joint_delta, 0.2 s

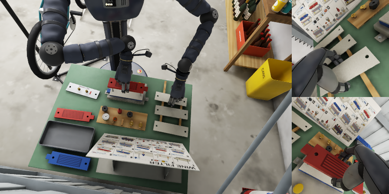R joints 75 13 -102 114 39 -104 123, 433 -4 935, 1 0 -100, 94 -35 1, 50, tips 15 14 124, 23 79 125, 6 80 125, -10 43 56, -22 42 50. L joints 31 56 -60 103 39 -42 27, 502 244 821, 0 0 -100, -91 41 0, 56, tips 15 -11 125, 23 -82 126, 6 -82 125, -10 -40 66, -21 -39 60. Torso joints 764. Camera 892 -66 1751, -41 16 -90, 21 97 8

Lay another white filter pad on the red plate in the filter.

R495500496496493504501485t502531492i499483497m500485496r500499500l500500500 L500500500501499500501492t500496500i500504500m500505500r500500500l500500500
